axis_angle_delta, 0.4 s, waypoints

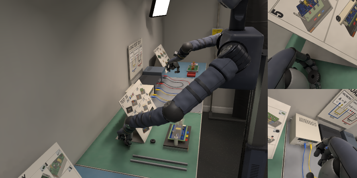R 411 -360 312, 0 0 -100, 88 -48 0, 24, tips 16 20 106, 16 74 107, 6 43 74, -10 40 66, -21 39 59. L 596 148 20, 0 0 -100, -71 70 0, 24, tips 15 -26 124, 24 -64 125, 7 -66 125, -10 -40 61, -21 -39 55. Base. Camera 170 1248 822, 30 -88 -36, -95 -30 -5

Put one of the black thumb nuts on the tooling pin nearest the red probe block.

right position: -0.1 -0.1 0.0; rotation: 0.26 -0.72 0.65 0.3; gripper: 2.4; thumb: 0.0 0.0 0.1; index: 0.0 0.0 0.0; middle: 0.0 0.0 -0.1; ring: 0.0 0.0 0.0; little: 0.0 0.0 0.0
left position: -0.7 2.7 5.0; rotation: -0.02 0.05 1.00 7.5; gripper: 1.0; thumb: 0.2 -1.5 -0.4; index: -0.1 0.8 -0.3; middle: 0.0 0.7 -0.3; ring: 0.0 -0.1 -0.4; little: 0.0 -0.1 -0.3
base: 0.0 0.0 0.0
